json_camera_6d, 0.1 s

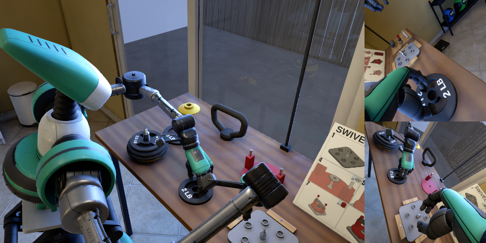R 155 212 717, 2 82 57, 19 -56 80, 24, tips 15 27 124, 23 66 125, 6 67 125, -10 40 66, -21 39 59. L 50 221 1038, 3 82 57, -51 -48 72, 45, tips 15 -16 125, 23 -76 126, 6 -76 125, -10 -40 66, -22 -39 60. Base. Camera 803, -3 -83 -56
{"right": {"position": [0.155, 0.212, 0.717], "rotation": [-0.982, -0.087, 0.168, 0.187, -0.564, 0.805], "gripper": 0.024, "thumb": [0.015, 0.027, 0.124], "index": [0.023, 0.066, 0.125], "middle": [0.006, 0.067, 0.125], "ring": [-0.010, 0.040, 0.066], "little": [-0.021, 0.039, 0.059]}, "left": {"position": [0.050, 0.221, 1.038], "rotation": [-0.862, 0.311, -0.401, -0.506, -0.477, 0.719], "gripper": 0.045, "thumb": [0.015, -0.016, 0.125], "index": [0.023, -0.076, 0.126], "middle": [0.006, -0.076, 0.125], "ring": [-0.010, -0.040, 0.066], "little": [-0.022, -0.039, 0.060]}, "base": [0.000, 0.000, 0.000]}

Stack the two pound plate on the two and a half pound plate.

{"right": {"position": [0.155, 0.212, 0.717], "rotation": [-0.982, -0.087, 0.168, 0.187, -0.564, 0.805], "gripper": 0.024, "thumb": [0.015, 0.027, 0.124], "index": [0.023, 0.066, 0.125], "middle": [0.006, 0.066, 0.125], "ring": [-0.010, 0.040, 0.065], "little": [-0.021, 0.039, 0.059]}, "left": {"position": [0.049, 0.224, 1.039], "rotation": [-0.861, 0.311, -0.402, -0.507, -0.476, 0.719], "gripper": 0.037, "thumb": [0.015, -0.018, 0.125], "index": [0.023, -0.075, 0.126], "middle": [0.006, -0.075, 0.125], "ring": [-0.010, -0.040, 0.067], "little": [-0.021, -0.039, 0.059]}, "base": [0.000, 0.000, 0.000]}
